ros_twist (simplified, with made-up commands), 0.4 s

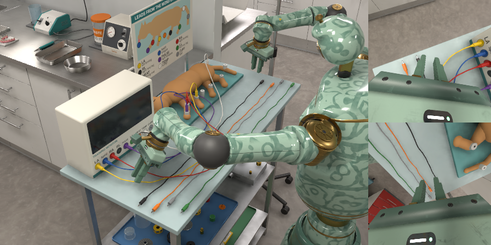R 495 -318 141, 11 -11 -99, 96 -23 14, 22. L 542 455 88, 26 51 -82, 84 -53 -7, 21. Base. Camera -141 1184 1003, 46 -67 -58, -83 -55 -2

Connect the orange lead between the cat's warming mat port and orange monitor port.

right_twist: {linear: {x: -0.046, y: -0.140, z: -0.035}, angular: {x: -0.64, y: 0.23, z: 0.22}}
right_gripper: {position: 0.022}
left_twist: {linear: {x: -0.081, y: 0.008, z: -0.010}, angular: {x: -0.16, y: -0.03, z: 0.66}}
left_gripper: {position: 0.021}
cmd_vel: {linear: {x: 0.000, y: 0.000}, angular: {z: 0.000}}
